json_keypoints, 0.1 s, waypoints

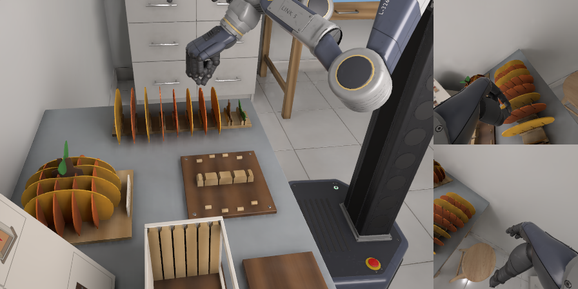R 501 -138 252, 0 0 -100, 100 0 0, 96, tips 15 -12 123, 21 106 124, 4 106 125, -13 107 122, -28 104 102. L 489 85 121, 7 1 -100, -98 -18 -7, 0, tips 16 -40 122, 17 -50 122, 6 -44 71, -10 -40 62, -21 -39 56. Base. Camera 530 898 539, -8 -80 -60, -100 8 3
{"right": {"points": [500.8, -137.7, 371.8, 442.6, -137.8, 251.9, 558.6, -137.8, 251.7], "thumb": [14.9, -12.1, 123.1], "index": [21.1, 105.6, 124.2], "middle": [4.0, 106.3, 125.3], "ring": [-12.5, 106.7, 121.6], "little": [-28.1, 104.4, 102.2]}, "left": {"points": [480.7, 84.0, 240.4, 479.3, 83.4, 120.0, 498.9, 87.0, 121.4], "thumb": [15.6, -39.9, 121.8], "index": [17.2, -49.8, 122.4], "middle": [6.1, -43.7, 70.8], "ring": [-9.8, -40.1, 62.3], "little": [-21.0, -39.2, 56.4]}, "base": [0.0, 0.0, 0.000]}

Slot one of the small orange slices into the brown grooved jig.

{"right": {"points": [501.4, -136.9, 371.4, 443.3, -136.9, 251.5, 559.3, -136.9, 251.3]}, "left": {"points": [480.6, 83.4, 231.8, 477.8, 82.3, 111.3, 500.3, 86.5, 112.9], "thumb": [14.7, -33.8, 123.7], "index": [15.7, -59.9, 125.6], "middle": [6.0, -43.7, 73.2], "ring": [-9.8, -40.6, 65.8], "little": [-21.1, -39.3, 58.9]}, "base": [-0.2, -0.1, 0.000]}
